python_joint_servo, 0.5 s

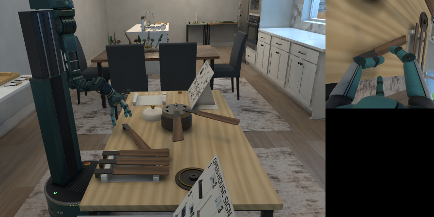R joints 22 -3 107 38 -86 51, 481 -80 104, 63 -19 -75, 2 -96 26, 67, tips 0 4 145, 32 19 160, -73 42 153. Torso joints 732. Base. Camera 1196 -1359 723, -33 87 -37, 94 34 -3
arm.servo_j([0.386, -0.061, 1.870, 0.665, -1.497, 0.890])
arm.gripper.move(0.067)
arm.move_thumb(0.000, 0.004, 0.145)
arm.move_index(0.032, 0.019, 0.160)
arm.move_middle(-0.073, 0.042, 0.153)
torso.move(0.732)
base.move(0.000, 0.000, 0.000)

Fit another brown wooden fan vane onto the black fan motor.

arm.servo_j([0.383, 0.023, 1.798, 0.693, -1.186, 1.481])
arm.move_index(0.032, 0.018, 0.160)
